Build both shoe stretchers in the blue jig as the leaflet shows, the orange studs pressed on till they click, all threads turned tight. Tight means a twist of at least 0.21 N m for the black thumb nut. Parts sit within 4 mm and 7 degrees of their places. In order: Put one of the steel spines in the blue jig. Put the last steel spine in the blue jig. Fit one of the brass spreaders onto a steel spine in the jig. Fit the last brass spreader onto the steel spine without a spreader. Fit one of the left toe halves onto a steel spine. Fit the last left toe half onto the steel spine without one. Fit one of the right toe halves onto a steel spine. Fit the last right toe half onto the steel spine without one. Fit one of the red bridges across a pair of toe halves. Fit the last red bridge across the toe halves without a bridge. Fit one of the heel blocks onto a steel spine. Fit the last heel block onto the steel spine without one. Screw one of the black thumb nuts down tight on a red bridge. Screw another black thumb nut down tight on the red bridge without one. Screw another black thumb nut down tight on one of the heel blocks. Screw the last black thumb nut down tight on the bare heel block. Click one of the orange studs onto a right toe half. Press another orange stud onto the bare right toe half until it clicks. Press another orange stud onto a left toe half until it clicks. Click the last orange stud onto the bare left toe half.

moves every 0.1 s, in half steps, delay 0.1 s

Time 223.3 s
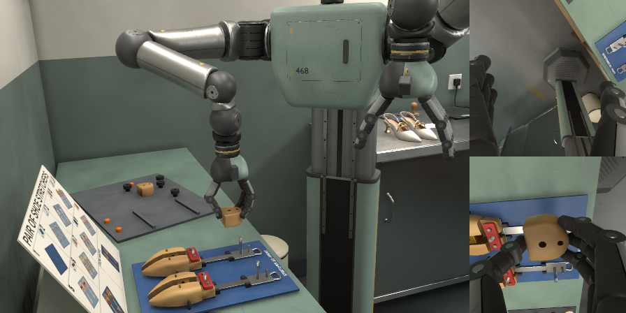C517 R496616514501600501595498530045t500467644i523521646m500530646r477521646e437516549 L572557446501600500411501545126t500576645i523426647m500426647r477426647e638467475

R530526477
R515524490499502498500
R503516498
R499504503
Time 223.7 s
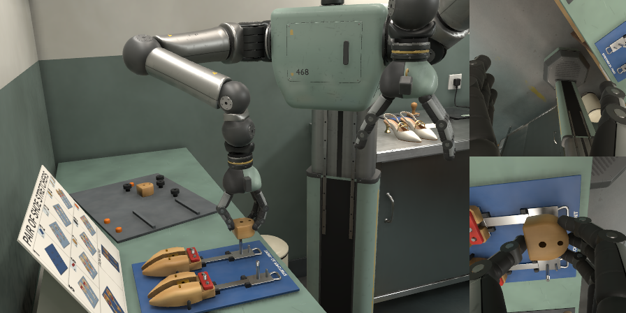C517 R500621510502600502596498529045t500467644i523521646m500530646r477521646e441520543 L572557446501600500411501545126t500576645i523426647m500426647r477426647e638467476

hold
hold
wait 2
R499498503
R498498504
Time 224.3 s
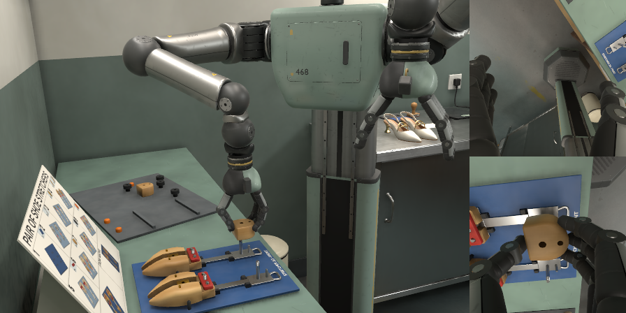C517 R500621510502600501596498529045t500467644i523521646m500530646r477521646e441520544 L572557446501600500411501545126t500576645i523426647m500426647r477426647e638467476

hold
hold
hold
R499500503
R497500502
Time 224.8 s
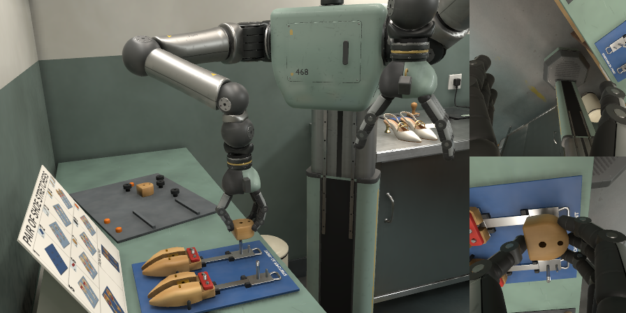C517 R500621510502600501596498529045t500467644i523521646m500530646r477521646e441520544 L572557446501600500411501545126t500576645i523426647m500426647r477426647e638467476

R495502503
R497502502
R499502503
R501502502
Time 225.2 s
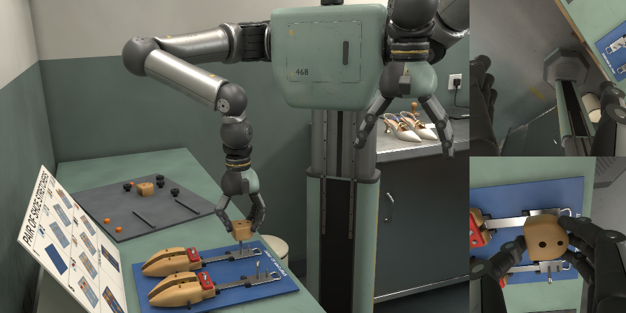C517 R499622511502600501596498529045t500467644i523521646m500530646r477521646e440520544 L572557446501600500411501545126t500576645i523426647m500426647r477426647e638467476

R501502502
R499502503
R499502503
R499502503
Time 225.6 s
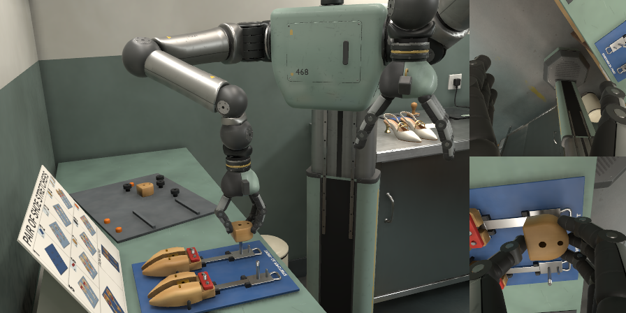C517 R499623511502600501596498529045t500467644i523521646m500530646r477521646e440521544 L572557446501600500411501545126t500576645i523426647m500426647r477426647e638467476

R501504502
R501508502
R499508503
R499506503
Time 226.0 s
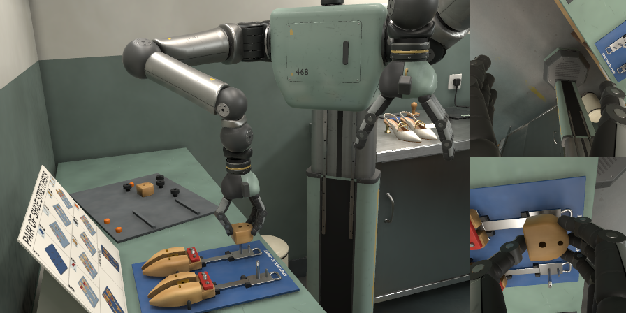C517 R499624511502600501596498529045t500467644i523521646m500530646r477521646e441522544 L572557446501600500411501545126t500576645i523426647m500426647r477426647e638467476

R499504503
hold
R501502502
R501502502
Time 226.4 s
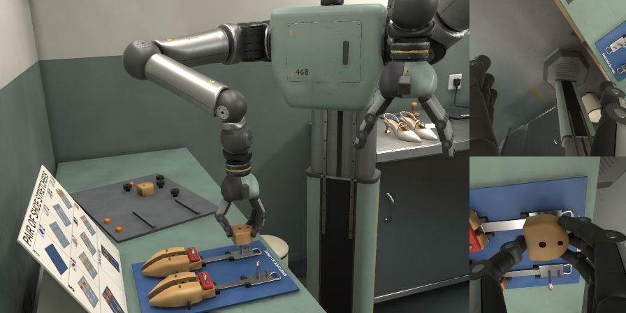C517 R499625510502600501596498529045t500467644i523521646m500530646r477521646e441522544 L572557446501600500411501545126t500576645i523426647m500426647r477426647e638467476

R499502503
R499502503
R499504503
R501506502
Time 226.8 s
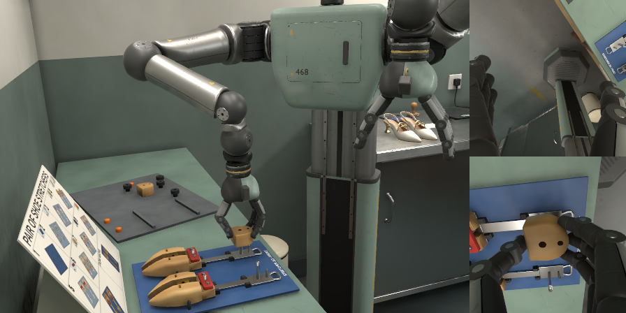C517 R499626511502600501596498529045t500467644i523521646m500530646r477521646e441523544 L572557446501600500411501545126t500576645i523426647m500426647r477426647e638467476

R501508502
R499508503
R499508503
hold
